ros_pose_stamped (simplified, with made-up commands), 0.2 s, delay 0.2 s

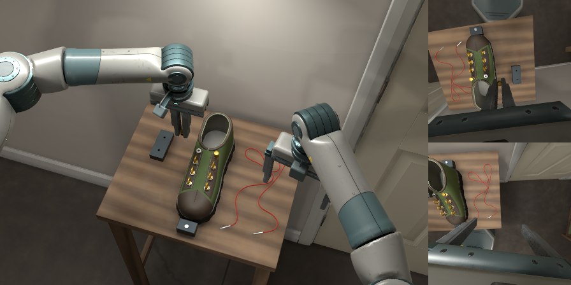R 650 -271 227, 0 0 -100, 0 -100 0, 128. L 698 52 165, 0 0 -100, -19 98 0, 11. Base. Camera 96 -354 1279, 47 24 -85, 47 -88 1
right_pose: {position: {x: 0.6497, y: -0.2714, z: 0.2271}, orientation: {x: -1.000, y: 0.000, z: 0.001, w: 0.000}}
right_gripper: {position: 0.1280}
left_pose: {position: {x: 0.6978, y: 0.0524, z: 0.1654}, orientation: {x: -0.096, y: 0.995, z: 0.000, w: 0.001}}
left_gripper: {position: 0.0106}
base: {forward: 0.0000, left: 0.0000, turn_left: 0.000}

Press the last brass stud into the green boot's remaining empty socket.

right_pose: {position: {x: 0.6499, y: -0.2719, z: 0.2270}, orientation: {x: -1.000, y: 0.000, z: 0.002, w: 0.000}}
left_pose: {position: {x: 0.6933, y: 0.0042, z: 0.1444}, orientation: {x: -0.096, y: 0.995, z: -0.001, w: -0.001}}
left_gripper: {position: 0.0000}
base: {forward: 0.0002, left: 0.0000, turn_left: 0.000}
